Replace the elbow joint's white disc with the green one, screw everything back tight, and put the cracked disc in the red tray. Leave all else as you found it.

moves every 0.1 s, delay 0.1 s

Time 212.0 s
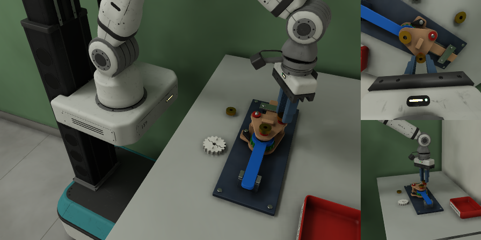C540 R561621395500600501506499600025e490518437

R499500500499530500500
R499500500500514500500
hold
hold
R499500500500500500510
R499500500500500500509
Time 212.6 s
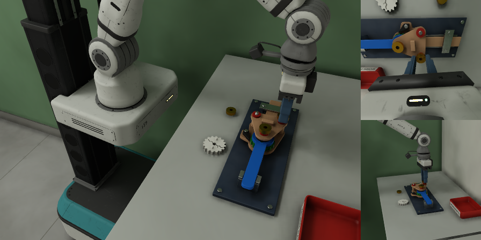C540 R561621395500600500533499594025e490518437

hold
hold
R500500500500495500500
R501500500500475500500
R501500500500452500500
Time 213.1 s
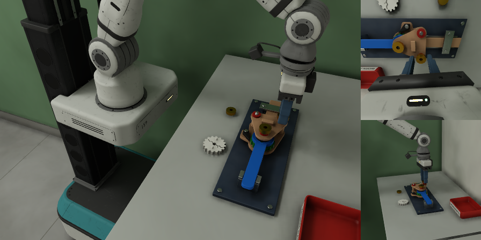C540 R561621395500600501529499596034e490518437

R500500500500439500500
R499500500500436500500
R500499500500435500500
R500499500500435500500
R500500500500436500500
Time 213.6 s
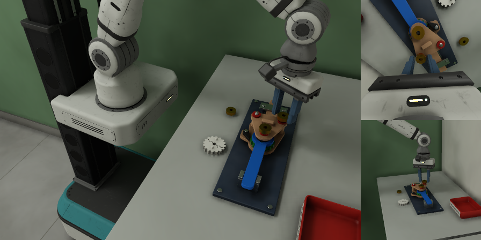C540 R561621395500600501431500572034e490518437

R500500500500436500500
R500500500500435500500
R500500500500435500500
R500500500500436500500
R500500500500436500500
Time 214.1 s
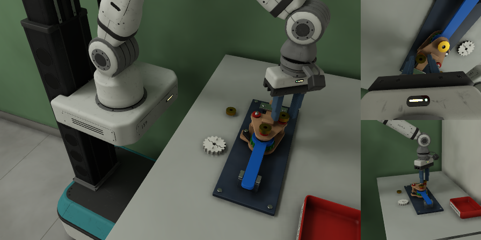C540 R561621395500600501409500459034e490518437

R500500500499436500500
R500500500499435500500
R500499500500435500500
R500499500500435501500
R499500500500436501500
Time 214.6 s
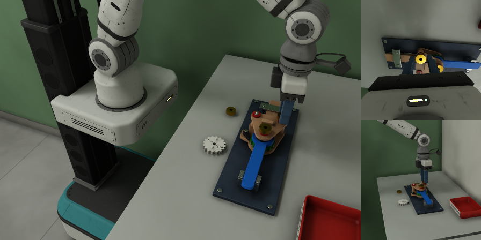C540 R561621395500600500486500401034e490518437

R500500501500436500500
R500500500500436500500
R500499500500437500500
R500500500500447500500
R500500500500460500466
